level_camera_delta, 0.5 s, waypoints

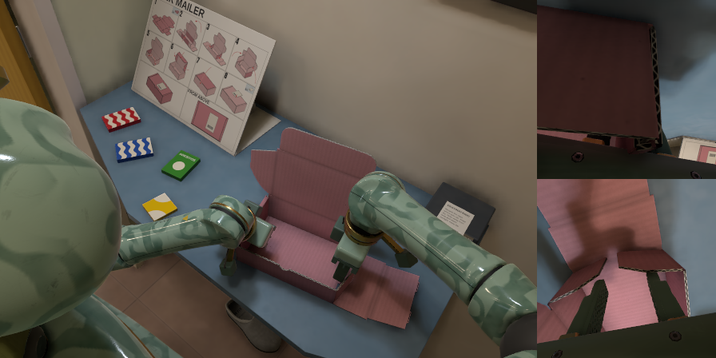R 170 695 416, -6 100 4, -49 1 -87, 45. L -2 739 534, 24 80 55, -87 -8 49, 24. Base. Camera 761, 2 74 67, 100 -3 0

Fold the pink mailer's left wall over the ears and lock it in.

R501500502499500501500 L499513503507500503506 B500500500
